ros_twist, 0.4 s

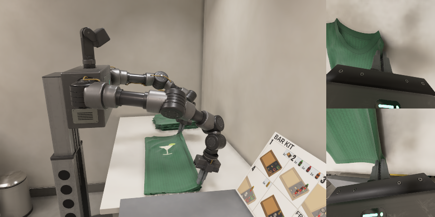R 568 -318 845, -32 0 -95, 95 1 -32, 4. L 580 308 845, -31 0 -95, 95 1 -31, 5. Base. Camera 314 -1234 1470, 9 96 -27, 100 -10 -2

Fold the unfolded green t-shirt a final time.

right_twist: {linear: {x: 0.023, y: 0.001, z: -0.032}, angular: {x: 0.00, y: -0.01, z: 0.00}}
right_gripper: {position: 0.001}
left_twist: {linear: {x: 0.024, y: -0.001, z: -0.031}, angular: {x: 0.00, y: 0.00, z: 0.00}}
left_gripper: {position: 0.006}
cmd_vel: {linear: {x: 0.000, y: 0.000}, angular: {z: 0.000}}
